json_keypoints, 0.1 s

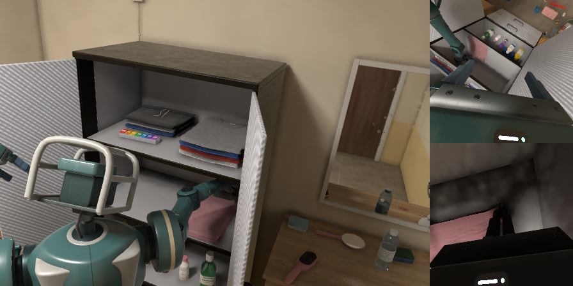R 498 -717 849, 31 -28 -91, -69 -72 -1, 7. L 363 187 1213, 11 -62 -78, 61 66 -44, 110. Camera -732 6 1799, 83 -38 -41, -38 -92 8
{"right": {"points": [461.0, -683.4, 958.5, 507.3, -707.3, 849.6, 488.6, -726.8, 849.3]}, "left": {"points": [350.4, 261.2, 1306.3, 403.1, 229.9, 1184.4, 323.6, 144.3, 1241.3]}}

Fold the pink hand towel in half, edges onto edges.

{"right": {"points": [458.7, -686.2, 956.5, 513.7, -701.1, 847.8, 477.6, -738.7, 847.1]}, "left": {"points": [350.5, 261.5, 1306.2, 403.1, 230.2, 1184.2, 323.7, 144.5, 1241.2]}}
